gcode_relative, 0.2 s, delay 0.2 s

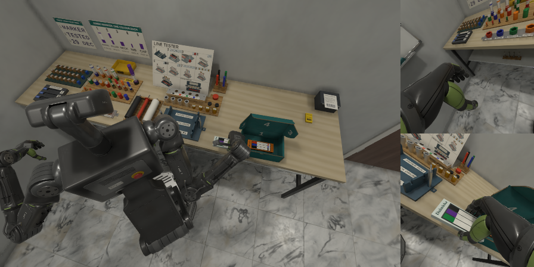R -60 -496 927, 13 5 -99, 75 -66 6, 51, tips 15 14 124, 21 80 125, 4 80 125, -13 80 121, -27 78 109. L 368 393 935, 6 -13 -99, -100 -6 -5, 67, tips 15 -6 125, 21 -88 125, 4 -88 125, -13 -88 121, -27 -90 109. Base. Camera -365 -174 1783, 44 -22 -87, -47 -88 -2

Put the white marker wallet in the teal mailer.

T1 G91 G1 X-15.8 Y-47.6 Z1.1 A0.0 B0.0 C0.0 S36.1
T2 G91 G1 X0.0 Y-0.4 Z0.2 A0.0 B0.0 C0.0 S66.8
